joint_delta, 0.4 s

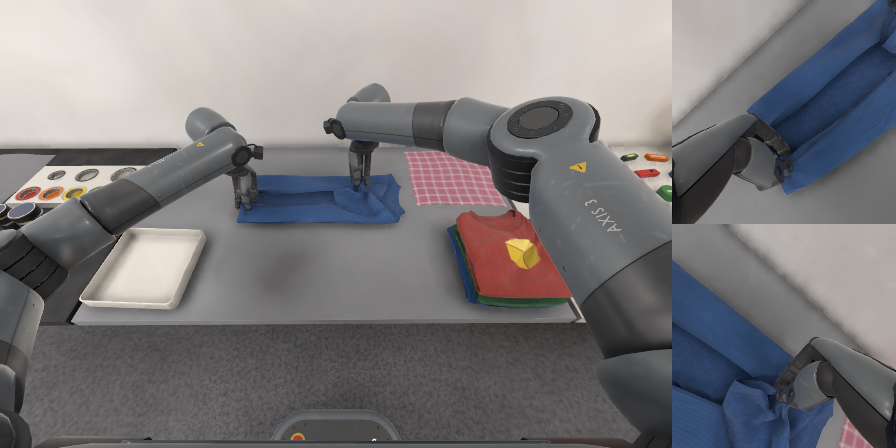R joints 93 25 -103 54 103 -62 45, 696 -55 824, -42 -1 -91, 91 0 -42, 0, tips 14 42 123, 24 48 124, 6 54 125, -13 48 121. L joints 51 53 -50 91 63 -83 42, 615 227 814, -43 0 -90, -90 0 43, 0, tips 19 -45 121, 25 -60 125, 6 -54 124, -13 -50 121. Torso joints 569. Base. Head 0 50. Camera 127 0 1320, 64 0 -77, 0 -100 0

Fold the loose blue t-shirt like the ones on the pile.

R495490499482488515499500t507530485i498484492m500489494r500501500 L500495498491479524499500t503474486i498523489m500509496r500500500 B500500500 E500500
